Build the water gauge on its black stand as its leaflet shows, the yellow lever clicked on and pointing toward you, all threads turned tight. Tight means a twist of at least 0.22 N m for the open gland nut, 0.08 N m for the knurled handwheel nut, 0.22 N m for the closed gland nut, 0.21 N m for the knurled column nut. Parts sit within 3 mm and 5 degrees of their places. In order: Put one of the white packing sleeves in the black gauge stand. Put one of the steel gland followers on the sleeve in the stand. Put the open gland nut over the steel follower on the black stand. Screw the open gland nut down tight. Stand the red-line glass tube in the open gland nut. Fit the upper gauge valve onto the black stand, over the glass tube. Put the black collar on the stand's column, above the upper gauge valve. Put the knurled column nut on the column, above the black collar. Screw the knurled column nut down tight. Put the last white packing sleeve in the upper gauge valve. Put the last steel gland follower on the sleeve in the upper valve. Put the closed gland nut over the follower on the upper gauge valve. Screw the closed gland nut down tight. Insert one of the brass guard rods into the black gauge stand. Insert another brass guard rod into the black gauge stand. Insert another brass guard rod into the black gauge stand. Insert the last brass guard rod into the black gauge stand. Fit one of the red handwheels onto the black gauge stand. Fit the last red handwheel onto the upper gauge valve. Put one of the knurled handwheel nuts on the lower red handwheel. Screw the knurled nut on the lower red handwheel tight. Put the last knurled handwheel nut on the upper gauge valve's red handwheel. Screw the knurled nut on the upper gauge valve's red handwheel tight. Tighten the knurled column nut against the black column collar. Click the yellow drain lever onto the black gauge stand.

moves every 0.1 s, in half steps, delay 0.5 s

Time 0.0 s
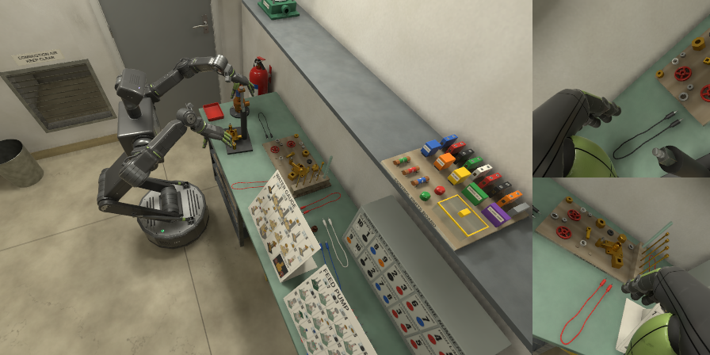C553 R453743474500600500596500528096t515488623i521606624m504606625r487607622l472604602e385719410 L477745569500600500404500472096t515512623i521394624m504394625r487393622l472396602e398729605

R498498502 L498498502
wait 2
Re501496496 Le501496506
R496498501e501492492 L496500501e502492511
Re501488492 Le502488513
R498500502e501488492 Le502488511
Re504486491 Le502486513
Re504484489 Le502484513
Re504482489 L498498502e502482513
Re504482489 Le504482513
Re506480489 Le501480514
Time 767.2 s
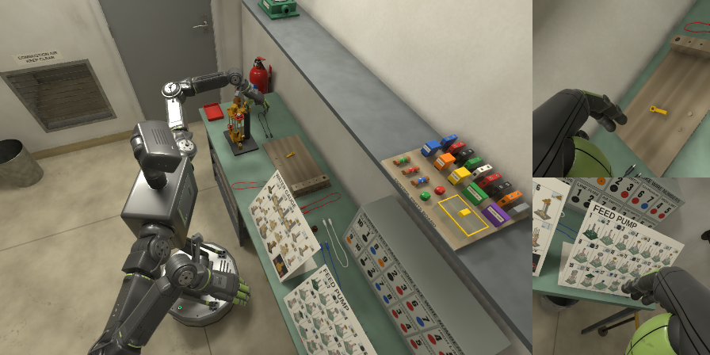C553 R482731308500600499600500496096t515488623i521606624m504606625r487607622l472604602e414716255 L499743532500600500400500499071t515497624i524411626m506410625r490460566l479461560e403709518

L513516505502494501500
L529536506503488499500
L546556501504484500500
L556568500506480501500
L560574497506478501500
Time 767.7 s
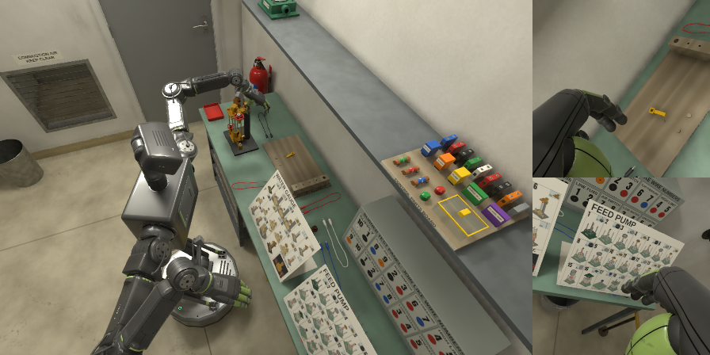C553 R483731307500600500600500496096t515488623i521606624m504606625r487607622l472604602e414716255 L499743531500600500400500499071t515497624i524411626m506410625r490460566l479461560e403709518

L560574497506478501500
L560574497506476501500
L560572497506476501500
L560574497508478502500
L559574499508478502500
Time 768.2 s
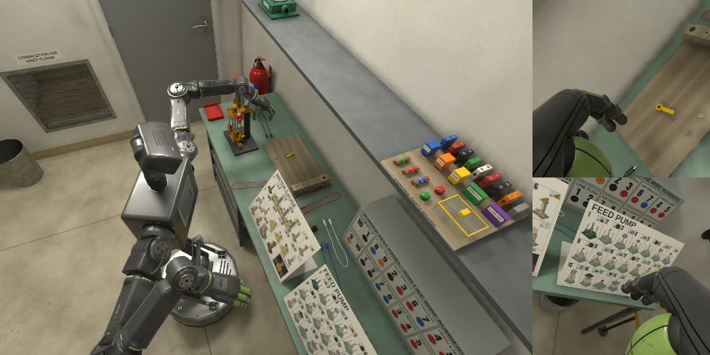C553 R483731306500600499600500496096t515488623i521606624m504606625r487607622l472604602e414716255 L510756532499600503401500485071t515497624i524411626m506410625r490460566l479461560e412711520

L559572499508476502500
L560572497506476501500
L560574497506478501500
L559572499508478502500
L559572499507478504500
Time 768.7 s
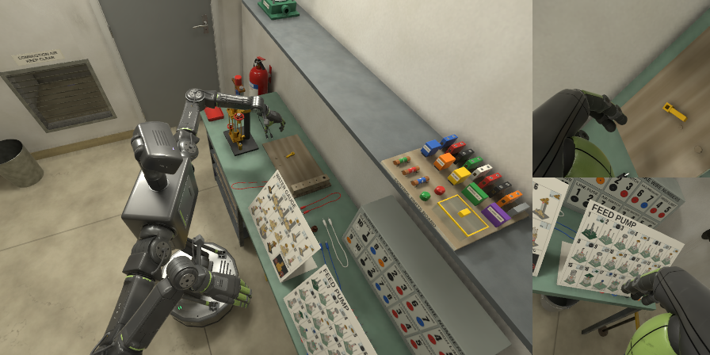C553 R483731307500600499600500496096t515488623i521606624m504606625r487607622l472604602e414716255 L526777531496600508407499464071t515497624i524411626m506410625r490460566l479461560e431725522

L557570498505478503500e579552455
L544554498506482501500
L530534499504488500500
L513516500502494501500
hold
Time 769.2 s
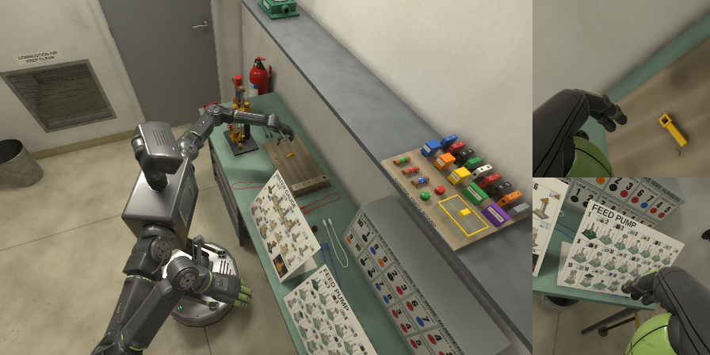C553 R483731307500600499600500496096t515488623i521606624m504606625r487607622l472604602e414716255 L543798531492599511417500445071t515497624i524411626m506410625r490460566l479461560e452744515

hold
hold
hold
hold
hold
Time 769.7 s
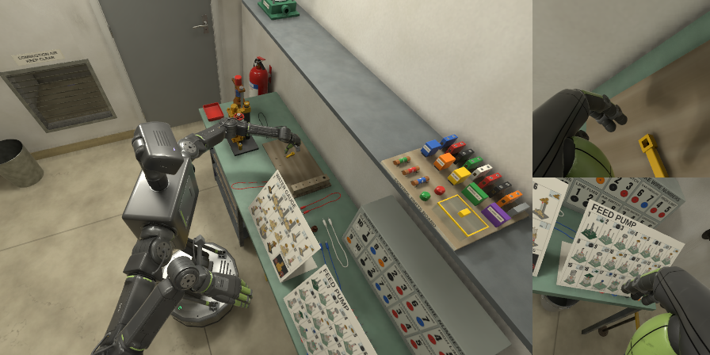C553 R483731306500600500600500496096t515488623i521606624m504606625r487607622l472604602e414716255 L552810531488599513424500435071t515497624i524411626m506410625r490460566l479461560e462750508

L497496501
hold
hold
hold
L497510496
L498524495500502500500
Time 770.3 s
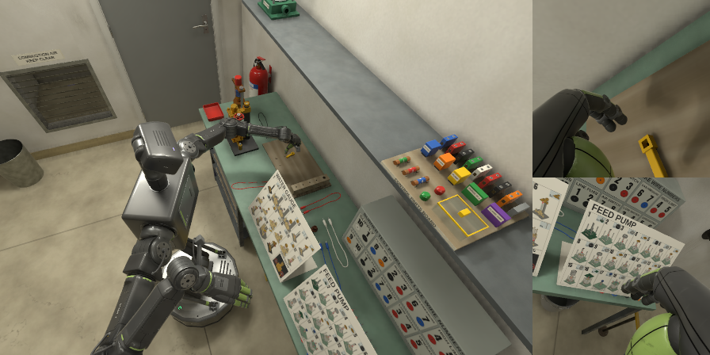C553 R483731306500600500600500496096t515488623i521606624m504606625r487607622l472604602e414716255 L552810531489598513424500435071t515497624i524411626m506410625r490460566l479461560e462750508

L500536496500506500500
L500542496
L500538496501504498500
L498524499501502498500
L496510498
L496502498
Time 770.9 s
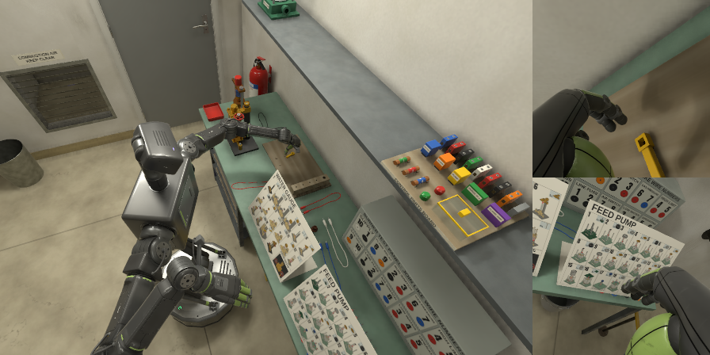C553 R483731306500600500600500496096t515488623i521606624m504606625r487607622l472604602e414716255 L552813531489599513423500436071t515497624i524411626m506410625r490460566l479461560e463752507

hold
hold
L498498499
L497496496
hold
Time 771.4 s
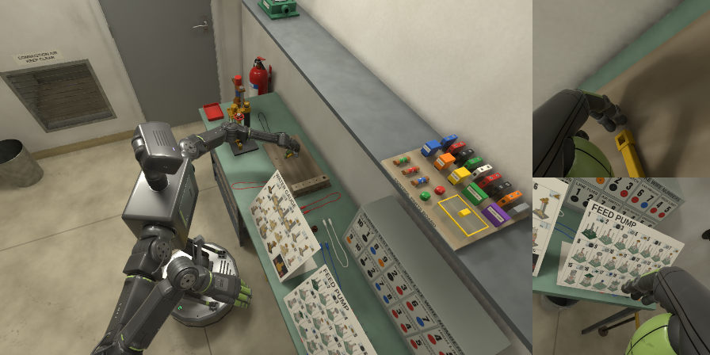C553 R483731306500600500600500496096t515488623i521606624m504606625r487607622l472604602e414716255 L552820530490599514422501438071t515497624i524410626m506410625r490460566l479461560e463754506

Li500500499
hold
Lt500495500i500505500m500505500
Li500507500
Lt500495500m500505500
Lt500495500i500506500m500505500
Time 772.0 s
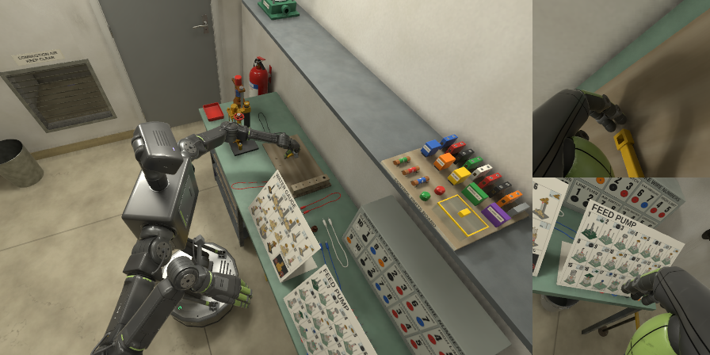C553 R483731306500600500600500496096t515488623i521606624m504606625r487607622l472604602e414716255 L552820530490599514422500438071t515497624i524410625m506410625r490460566l479461560e463754506

Lt500496500i500506500m500505500
Lt500496500m501505500
Lt500501500i500499500m501505500
Lt500497500i500501500m500501500
Lt501488499i499505500m500504499r500500498l500499498
Lt501479498i499509499m499507498r500500497l500500497
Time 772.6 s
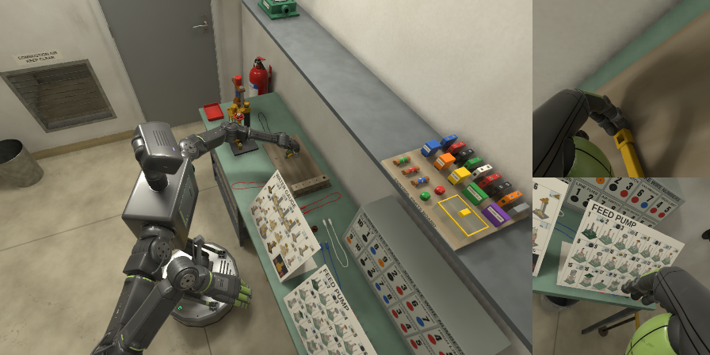C553 R483731306500600500600500496096t515488623i521606624m504606625r487607622l472604602e414716255 L552820530489599514422500438057t515490624i524419625m506418625r490460566l479461560e463754506

Lt501478497i499510499m500509498
L498492499t501478497i499512499m500511498r500500497l501500497
L498486499r500500497
L498476499l501499498
L498466499r500500497l500500498
L497458501
L498458499r500499497l500500498
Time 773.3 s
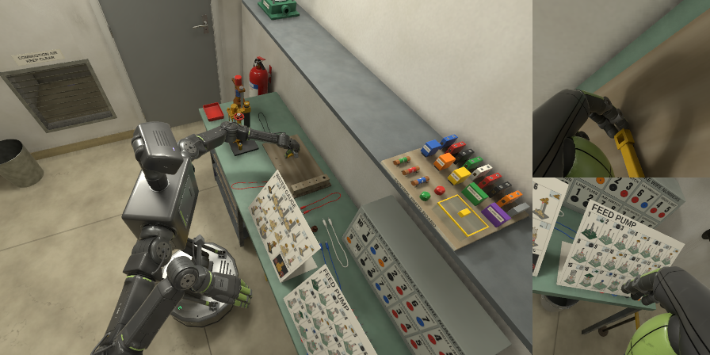C553 R483731306500600500600500496096t515488623i521606624m504606625r487607622l472604602e414716255 L552820530489599514422500438054t515489624i524420625m506420625r490460563l479461557e463754506

L498472499
hold
Lm499510498r499499498l500499499
hold
L494498499
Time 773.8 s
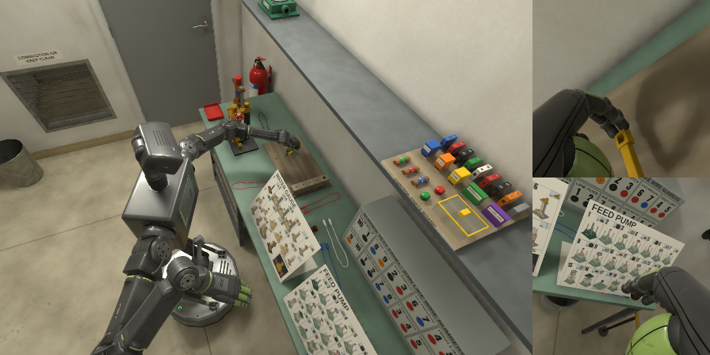C553 R483731307500600500600500496096t515488623i521606624m504606625r487607622l472604602e414716255 L552813530490599514422500438054t515489624i523420625m507420625r490460559l479461554e462751508

L473494495500502500500r500498499l500499499
L447492493
L420490489500504500500
L402490486500508500500
L393488486499508502500
L394488484499506502500
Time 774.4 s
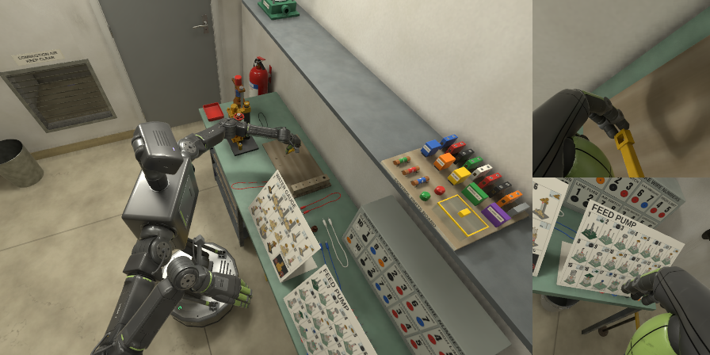C553 R483731306500600500600500496096t515488623i521606624m504606625r487607622l472604602e414716255 L551810530489599514421500438054t515489624i523420626m506420625r490459557l478459552e459750510

L394488484499506502500
L394490484499508502500
L394488484499508502500
L394488484499506502500e439412496
L393488486499506502500
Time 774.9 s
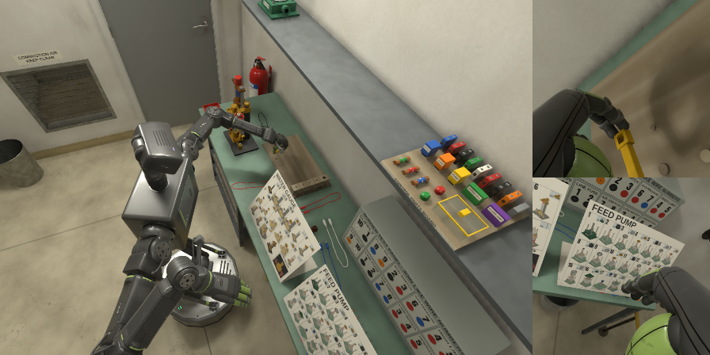C553 R483731307500600500600500496096t515488623i521606624m504606625r487607622l472604602e414716255 L528808527490598515418500443054t515489624i523420626m506420625r490457556l478459551e437736521

L395490487500508500500
L395490485502508501500
L394490484501506503500
L395490485499506502500
L400490489499508502500
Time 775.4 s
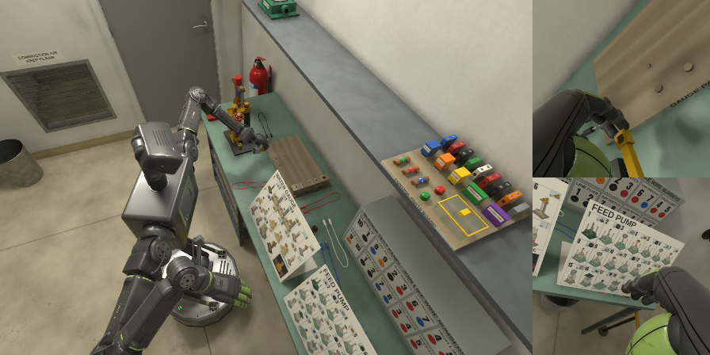C553 R483731306500600499600500496096t515488623i521606624m504606625r487607622l472604602e413716255 L499806522490598516414500448053t515489624i523420626m506420625r490457556l478459551e421711521

L424490513499508502500
L457492541
L504496567499502502500
L542498580
L551498567
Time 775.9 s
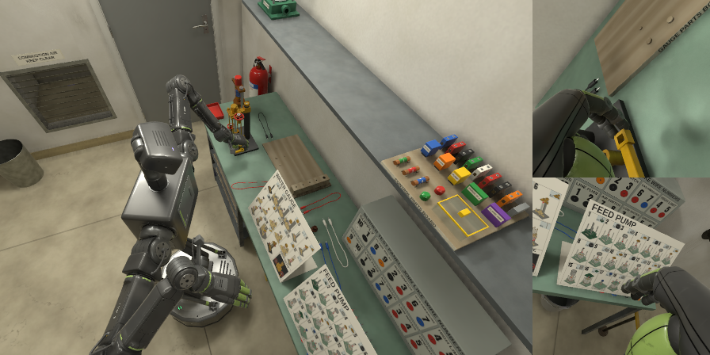C553 R483731306500600500600500496096t515488623i521606624m504606625r487607622l472604602e413716255 L469803519491598517411500454053t515489624i523420626m506420625r490457556l478459551e405695513

L537498546502500501500
L518498523
hold
L499496497501500498500
hold
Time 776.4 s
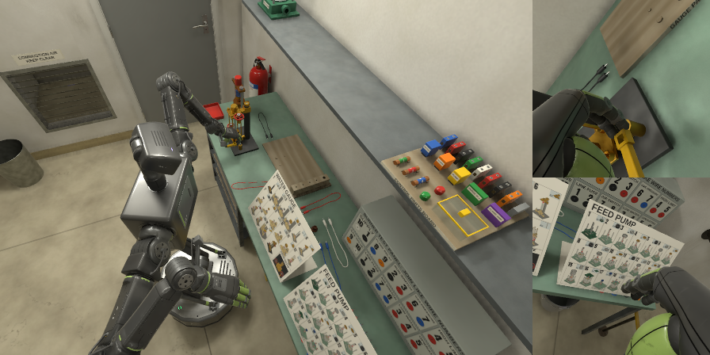C553 R482731306500600500600500496096t515488623i521606624m504606625r487607622l472604602e413716255 L467802533491598517410499457053t515489624i523420626m506420625r490457556l478459551e407692513

hold
hold
hold
L503500499
hold
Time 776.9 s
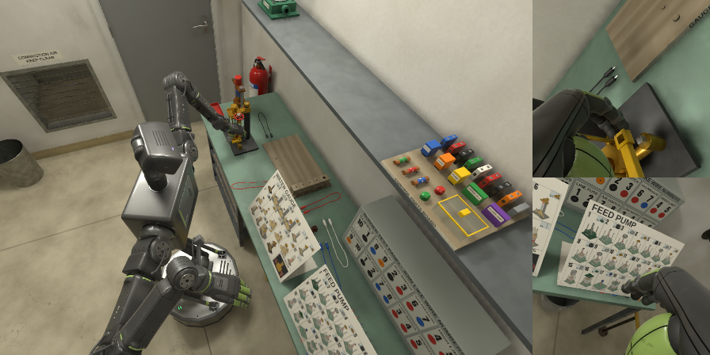C553 R482731306500600500600500496096t515488623i521606624m504606625r487607622l472604602e413716255 L470802537491598517410499457053t515489624i523420626m506420625r490457556l478459551e408693513

hold
hold
L502504496500502500500t500479497i500511498
L505510496
L504514497
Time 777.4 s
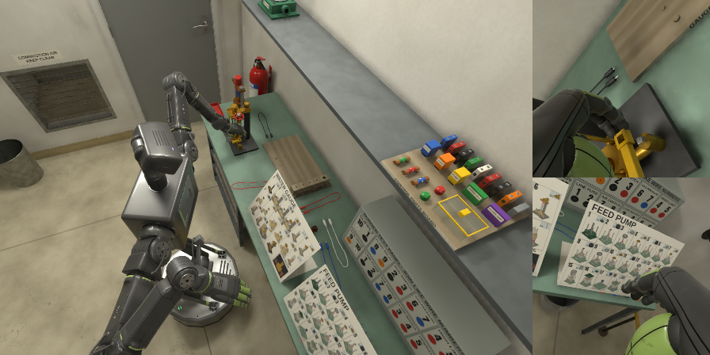C553 R483731307500600500600500496096t515488623i521606624m504606625r487607622l472604602e413716255 L470802537491598517410499457053t515489624i523420626m506420625r490457556l478459551e409693513

L501512498
hold
hold
hold
hold
L500504500500498500500
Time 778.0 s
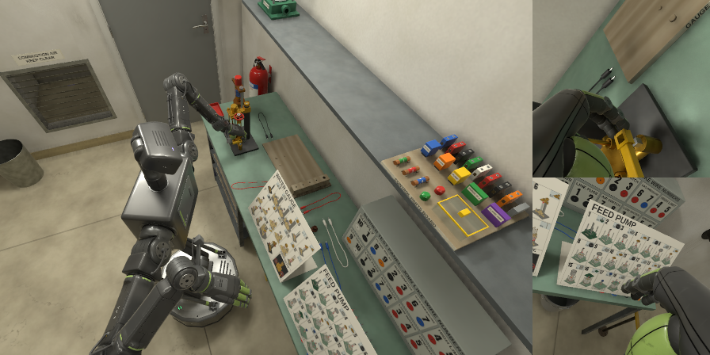C553 R483731307500600500600500496096t515488623i521606624m504606625r487607622l472604602e413716255 L471805537491598517409499458053t514489624i524420625m506420625r490457556l478459551e409696515

L500510500500496500500
L500510500
L500508500t502478497i499511499
L501504498
hold
hold
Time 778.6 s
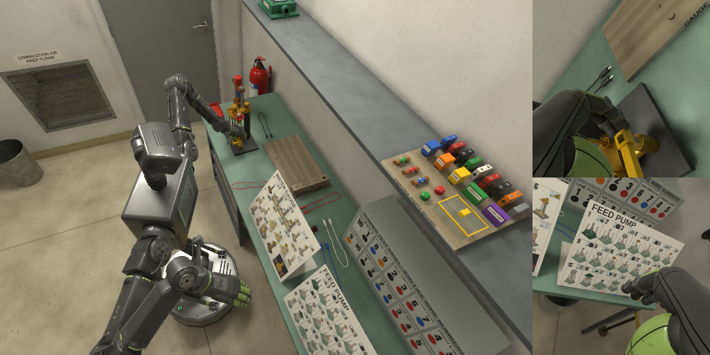C553 R483731306500600500600500496096t515488623i521606624m504606625r487607622l472604602e413716255 L471806537491598517410499457053t514489624i524421625m506420625r490457556l478459551e409697515

L500502500
L500504500
L500504500
L500502500
hold
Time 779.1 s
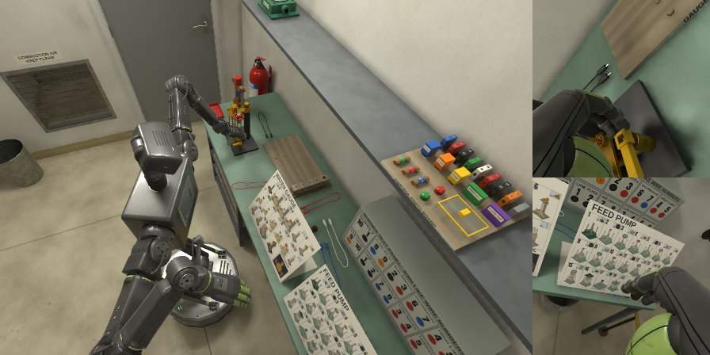C553 R483731307500600500600500496096t515488623i521606624m504606625r487607622l472604602e413716255 L471808537491598517410499457053t514489624i524420625m506420625r490457556l478459551e409698516

Lt503478497
hold
hold
Lt501489499i499506499m500505499
Lt499500500i500501500m500499500
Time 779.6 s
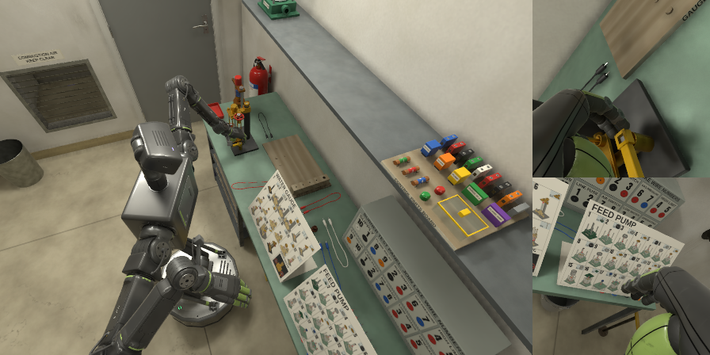C553 R483731307500600500600500496096t515488623i521606624m504606625r487607622l472604602e413716255 L471809537491598517410499457053t514489624i524420625m506420625r490457556l478459551e409699516

Lt499502500i500498500m500498500
Lt499504500i500496500m500496500
Lt500504500i500494500m500494500r500501502l500501501
Lt500503500r500503503l501503503
Lt500501500m500498500r500502506l501502505
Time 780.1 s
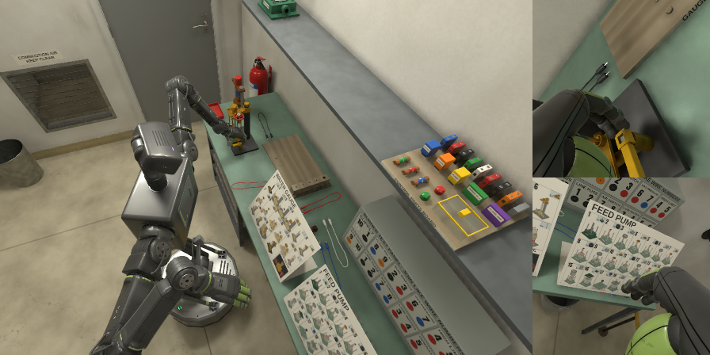C553 R483731307500600500600500496096t515488623i521606624m504606625r487607622l472604602e413716255 L471809537491598517410499457054t516489624i524420625m506420625r490457556l478459551e409699516

Lt500499500r500501504
L501494498
L501484498r500500502l500500502
L498474495i499500500r500500502
L493466487r500500502l500500502
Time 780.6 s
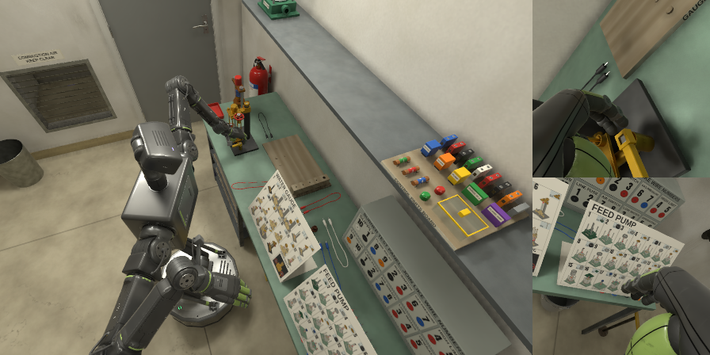C553 R483731307500600500600500496096t515488623i521606624m504606625r487607622l472604602e413716255 L471809537491598517410499457065t515494624i524414625m506413625r490459558l478461553e409699516

L491470482r500500502
L491480482r500500502l501500502
L493490487r500500502
hold
L501498498
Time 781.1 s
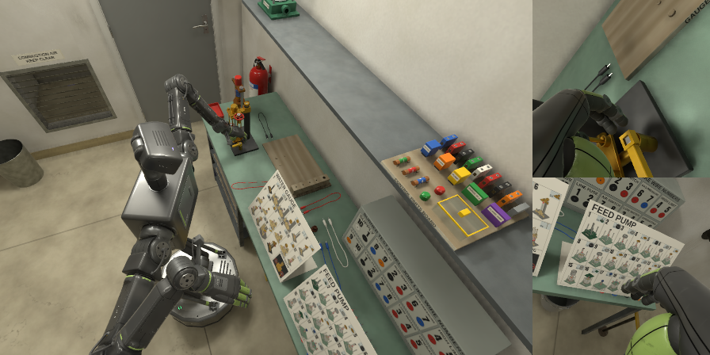C553 R483731307500600499600500496096t515488623i521606624m504606625r487607622l472604602e413716255 L470805536491598517410499457064t515493624i524414625m506414625r490459563l478461557e408695514

hold
hold
L499498493498492499500
L498498486496484498500
L498500479495476497500
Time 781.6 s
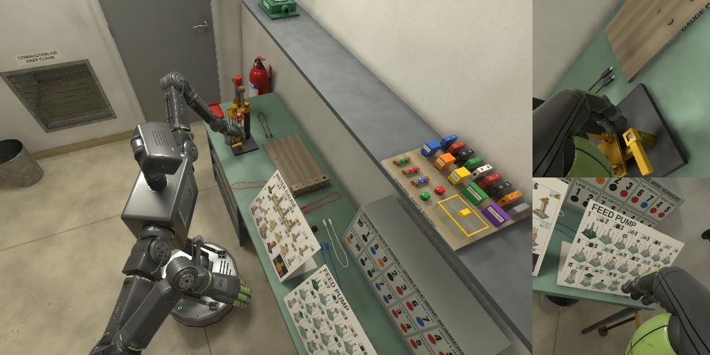C553 R483731307500600499600500496096t515488623i521606624m504606625r487607622l472604602e413716255 L469802533491598517410499457064t515493624i523414625m506414625r490459566l479461559e407692513

L498502474494470495500
L498500472494468495500e504508505
L498500472494468495500e506508505
L499502470494468495500
L499502470495468493500
L498500474496468494500
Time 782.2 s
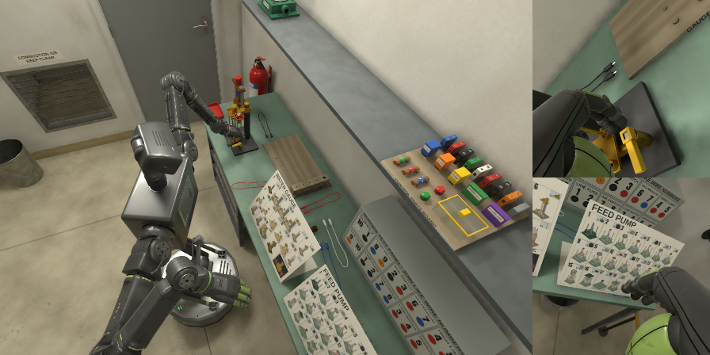C553 R483731306500600500600500496096t515488623i521606624m504606625r487607622l472604602e413716255 L468802530490599513417499444064t515493624i523414625m506414625r490459566l479461559e406693513

L498500479496468494500
L499500484496468494500
L504500493496468494500
L511500522496474494500
L517500549498482495500
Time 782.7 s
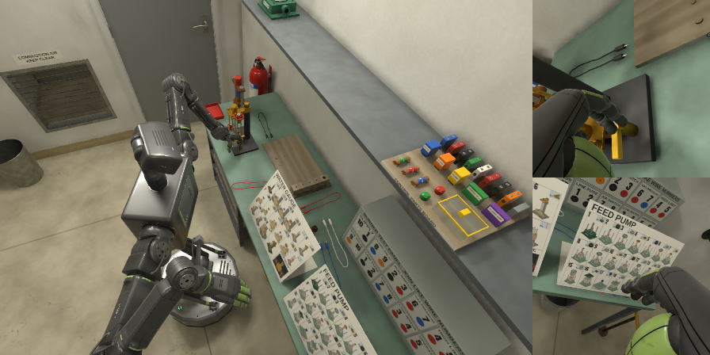C553 R483731306500600500600500496096t515488623i521606624m504606625r487607622l472604602e414716255 L468802522494600505438500422064t515493624i523414625m506414625r490459566l479461559e407697515

L518500552
L514498543500498500500
L508498524
hold
L500498500
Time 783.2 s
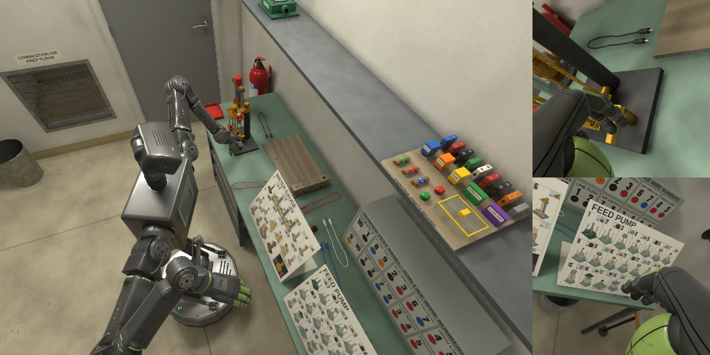C553 R483731306500600500600500496096t515488623i521606624m504606625r487607622l472604602e414716255 L469803523499600500462500408064t515493624i523414625m506414625r490459566l479461559e408701517

hold
L500500500
L500506500
L501514498
L501516498
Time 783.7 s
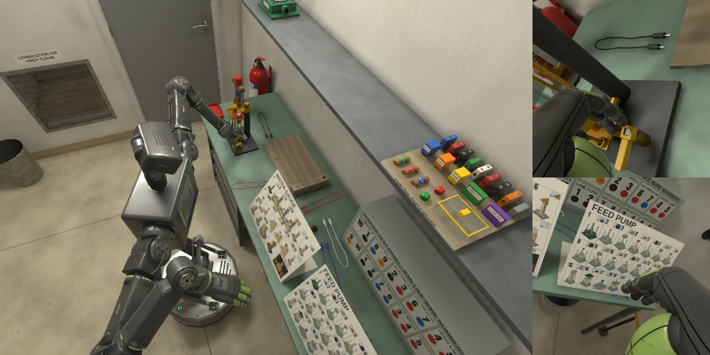C553 R483731306500600500600500496096t515488623i521606624m504606625r487607622l472604602e414716255 L472803530500600500464500407064t515493624i523414625m506414625r490459566l479461559e409701517

L500516500
L500514500
L501512498
L499512497
L499518497m500499501
L499522497i501500500
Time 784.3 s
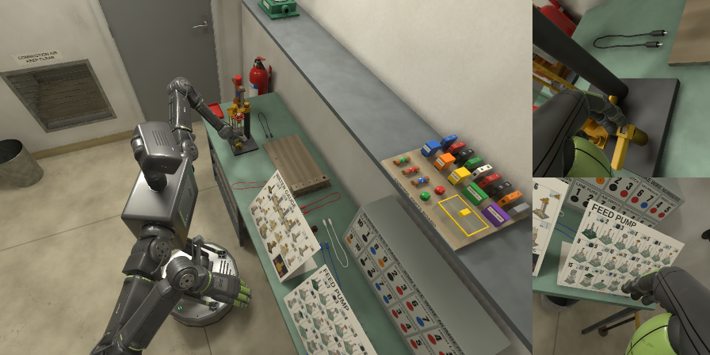C553 R483731307500600500600500496096t515488623i521606624m504606625r487607622l472604602e414716255 L472806530500600500464500407064t515493624i523414625m506414625r490459566l479461559e411703518

L499526497m501499501
L499530497495500502500
L498530499i501500501
L498530499m501498502
L501530498
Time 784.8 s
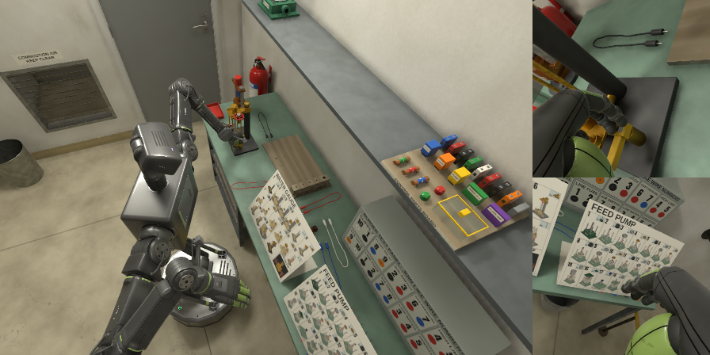C553 R482731306500600500600500496096t515488623i521606624m504606625r487607622l472604602e414716255 L472808531501600502464502407064t515493624i523414625m506414624r490459566l479461559e412705519

hold
Li501498501m500497502
L499530497m500496502
hold
L499528497i501497501
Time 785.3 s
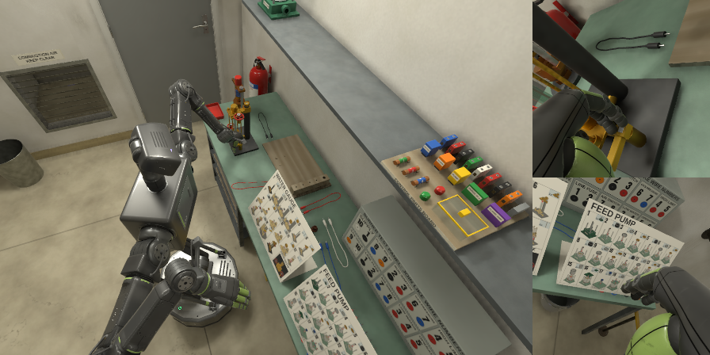C553 R482731305500600500600500496096t515488623i521606624m504606625r487607622l472604602e413715255 L472808531502600505464505407063t515493624i524415625m506415624r490459566l479461559e412706519

L499520497m501495502
L499510497i501497500
L500492500i501497500m501495502
L500476500
L501470498i500500499m500499500
L500474496i499502500m499503499
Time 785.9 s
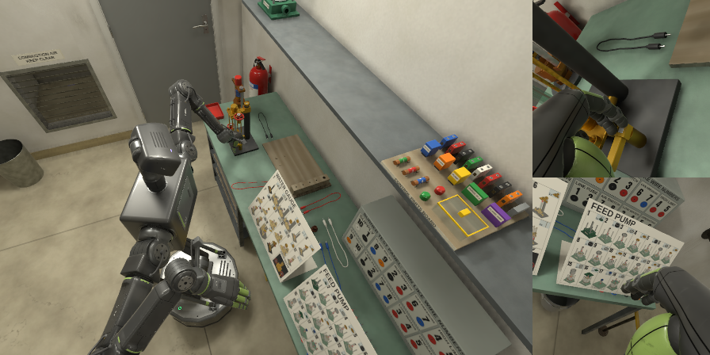C553 R482731305500600500600500496096t515488623i521606624m504606625r487607622l472604602e413715255 L472808531502600505464505407063t515493624i524415626m506415625r490459566l479461559e412705519

hold
L500494500
Lm500501499
hold
L497500496t500507500i500493499m500494499
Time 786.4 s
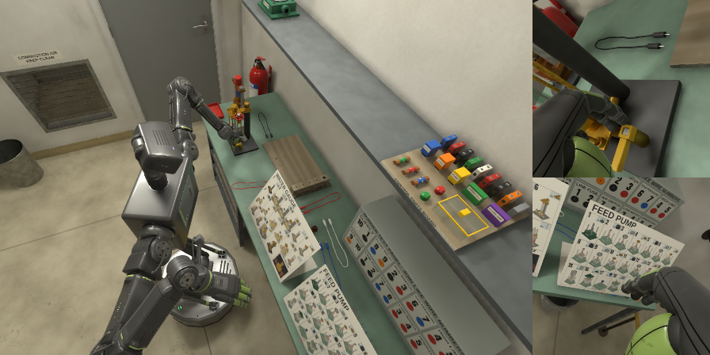C553 R483731307500600499600500496096t515488623i521606624m504606625r487607622l472604602e414716255 L472804530500600501464501407067t515493624i524412625m507410627r490459566l479461559e409701517

L483498485t500518499i500482499m500481500
L464498470t500518498i500482498m500481500
L444498456m500487500
L432496449503500499500
L433492459514504494500t500502500
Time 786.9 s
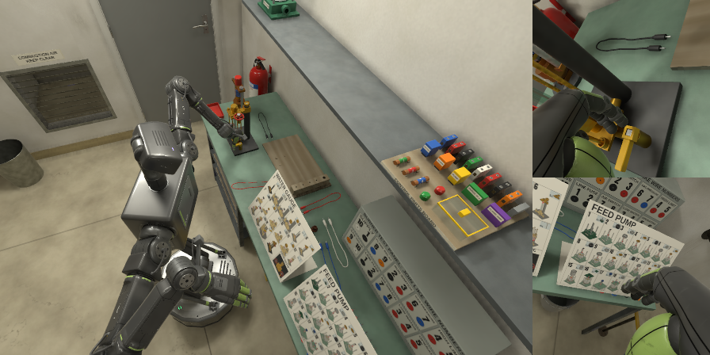C553 R483731307500600500600500496096t515488623i521606624m504606625r487607622l472604602e414716255 L472802530500600500464500407065t515493624i524413626m506413625r490459566l479461559e409700517

L447488475523506489500
L467488490522506491500
L489494499513504496500
hold
L502500501
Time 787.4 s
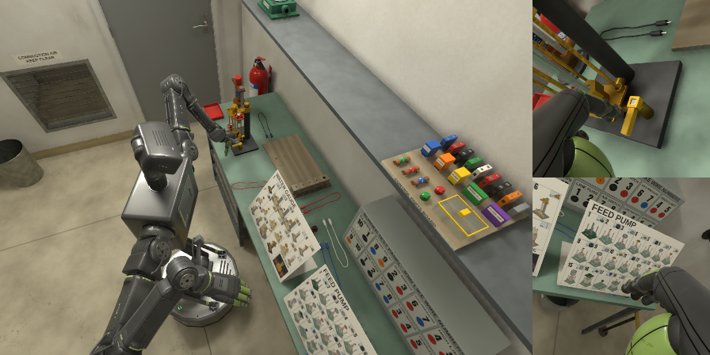C553 R483731306500600500600500496096t515488623i521606624m504606625r487607622l472604602e414716255 L458802521501600503464503407096t515512623i523398626m506394625r490459566l479461559e402696513

hold
L500498500
B499500501
B494502511
B485504527
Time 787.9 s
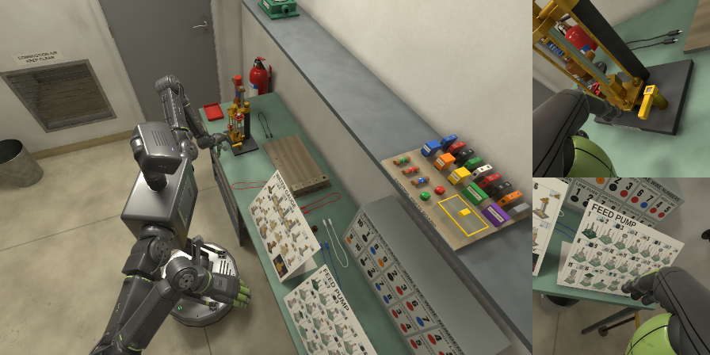C553 R482731306500600500600500496096t515488623i521606624m504606625r487607622l472604602e414716255 L453800519507598516461517410096t515512623i523399626m506394625r490459566l479461559e400697513

B475507545
B468508556
B465509559
B468508554
B476507542
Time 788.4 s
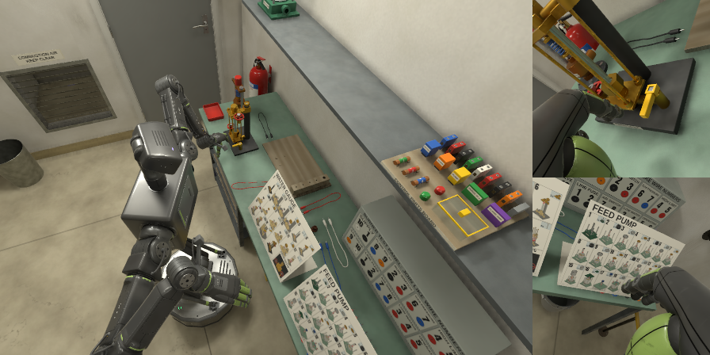C553 R484731308500600500600500498096t515488623i521606624m504606625r487607622l472604602e416716256 L449800521506599516463517409096t515512623i523399626m506394625r490459566l479461559e393696513

B486504525
hold
hold
hold
hold
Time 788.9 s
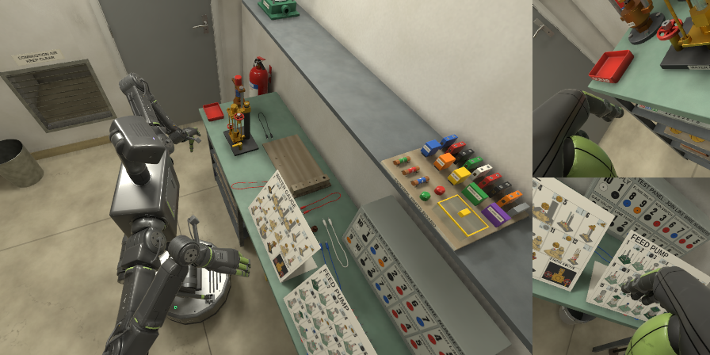C553 R479730330501600499598499518096t515488623i521606624m504606625r487607622l472604602e425716264 L402800530504599517482517403096t515512623i523399626m506394625r490459566l479461559e352696512

hold
hold
hold
hold
hold
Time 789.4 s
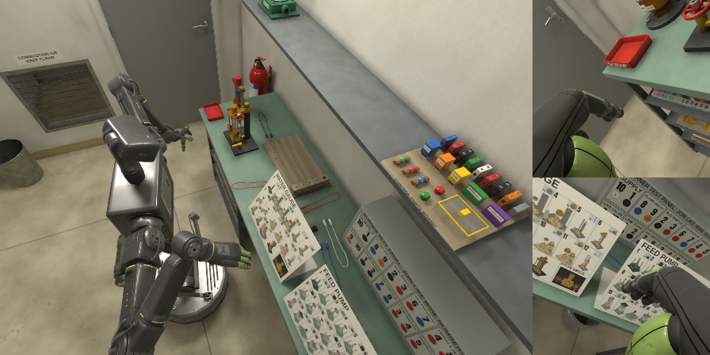C553 R481732331500600500598500520096t515488623i521606624m504606625r487607622l472604602e426716264 L399800530502599517485517403096t515512623i523399626m506394625r490459566l479461559e349696511

hold
L514492502497502500500
L516492503
hold
hold
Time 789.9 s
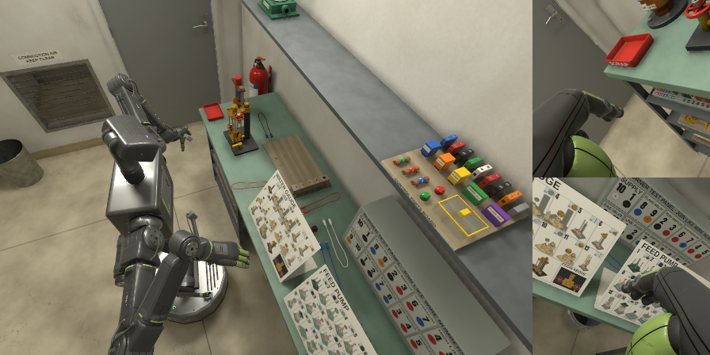C553 R480731332501600500598500521096t515488623i521606624m504606625r487607622l472604602e426716264 L398800530503599517485517403096t515512623i523399626m506394625r490459566l479461559e349696511

hold
L523502499
L551504497500502500500
L576500498497506500500
L592488499496508502500
